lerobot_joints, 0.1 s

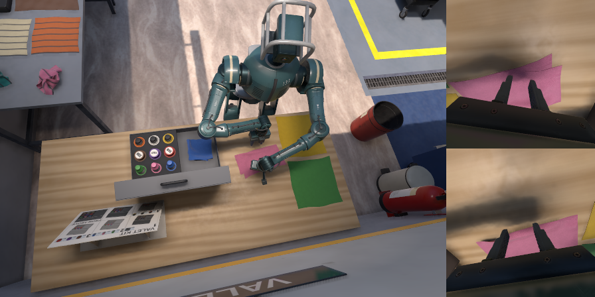R joints 82 23 -97 125 68 -87 94, 325 -28 48, 17 3 -98, -18 98 0, 50. L joints 89 1 -103 66 100 -82 -128, 483 -36 47, -11 3 -99, -21 -98 -1, 34. Torso joints 366. Base. Camera 769 -368 1287, -31 11 -94, 4 99 10
{"right_j1.pos": 81.7, "right_j2.pos": 22.7, "right_j3.pos": -96.8, "right_j4.pos": 125.3, "right_j5.pos": 67.9, "right_j6.pos": -86.9, "right_j7.pos": 93.6, "right_grip.pos": 46, "left_j1.pos": 89.5, "left_j2.pos": 0.9, "left_j3.pos": -102.8, "left_j4.pos": 65.8, "left_j5.pos": 99.6, "left_j6.pos": -82.3, "left_j7.pos": -128.4, "left_grip.pos": 31, "t1.pos": 366.0, "forward.pos": 0.0, "left.pos": 0.0, "turn_left.pos": 0.0}

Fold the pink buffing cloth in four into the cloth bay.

{"right_j1.pos": 81.6, "right_j2.pos": 22.7, "right_j3.pos": -96.9, "right_j4.pos": 125.3, "right_j5.pos": 67.7, "right_j6.pos": -86.8, "right_j7.pos": 93.6, "right_grip.pos": 46, "left_j1.pos": 90.9, "left_j2.pos": 9.4, "left_j3.pos": -103.6, "left_j4.pos": 77.4, "left_j5.pos": 97.6, "left_j6.pos": -79.6, "left_j7.pos": -117.7, "left_grip.pos": 31, "t1.pos": 367.1, "forward.pos": -0.1, "left.pos": -0.3, "turn_left.pos": 0.0}
